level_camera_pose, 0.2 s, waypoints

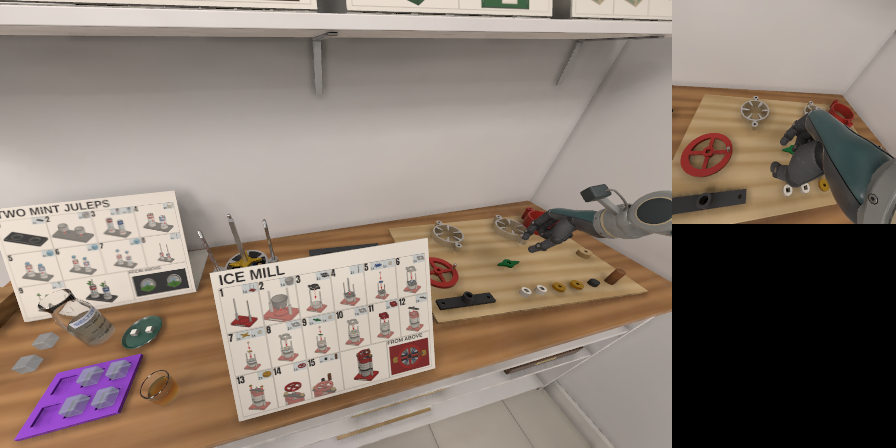R 490 380 423, -35 93 13, 29 -3 96, 17, tips 15 24 124, 16 69 125, 6 44 74, -10 41 66, -21 40 59. Base. Head 3 37. Camera 569, 0 61 80, 100 0 0
R623595356465593513529497596017t500500500i500500500m500500500r500500500l500500500 B500500500 E500500

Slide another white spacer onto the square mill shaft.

R629606353468593519544497590017i500501500l500499500
